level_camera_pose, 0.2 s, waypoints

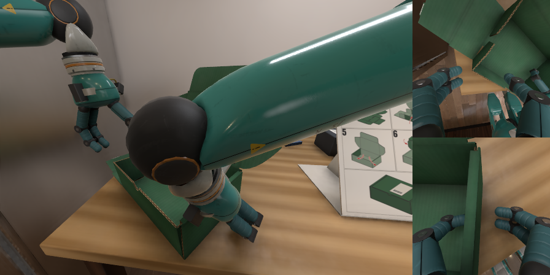R 36 255 214, 27 87 42, 80 3 -59, 43, tips 0 -30 130, 12 29 130, -12 30 131. L -207 145 306, 14 99 -3, 98 -14 -17, 75, tips 0 51 146, 12 -41 143, -12 -41 143. Base. Head 8 23. Camera 270, 0 39 92, 100 0 0
R509564303527587542580503441043t500500500i500500500m500500500 L448536327514599497598486483075t500500500i500500500m500500500 B500500500 E500500

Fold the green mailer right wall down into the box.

R508564302530585543578504437042t500500499i500501501 L447537327514599497598486483057t500491496i500511487m500511487 E499500
